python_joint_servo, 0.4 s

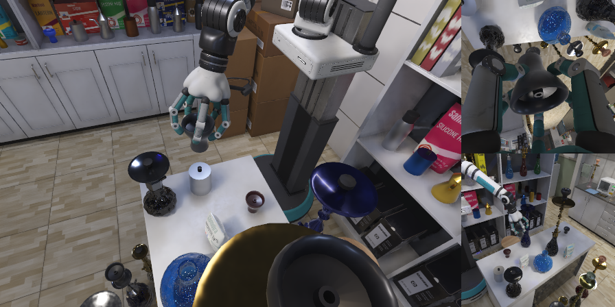R joints -35 35 84 0 38 1, 638 411 526, 32 23 -92, 76 51 39, 65, tips 0 -34 144, 33 -11 146, 26 36 145, -24 35 145, -33 -10 145. Torso joints 950. Camera 733 839 929, -27 -61 -74, -94 35 5
arm.servo_j([-0.615, 0.608, 1.464, 0.008, 0.664, 0.013])
arm.gripper.move(0.065)
arm.move_thumb(0.000, -0.034, 0.144)
arm.move_index(0.033, -0.011, 0.146)
arm.move_middle(0.026, 0.036, 0.145)
arm.move_ring(-0.024, 0.035, 0.145)
arm.move_little(-0.033, -0.010, 0.145)
torso.move(0.950)

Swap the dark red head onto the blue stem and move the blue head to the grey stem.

arm.servo_j([-0.495, 0.717, 1.406, 0.001, 0.611, 0.020])
arm.gripper.move(0.050)
arm.move_thumb(0.000, -0.001, 0.126)
arm.move_index(-0.009, 0.005, 0.115)
arm.move_middle(-0.002, -0.004, 0.118)
arm.move_ring(0.004, -0.006, 0.117)
arm.move_little(0.007, 0.005, 0.117)
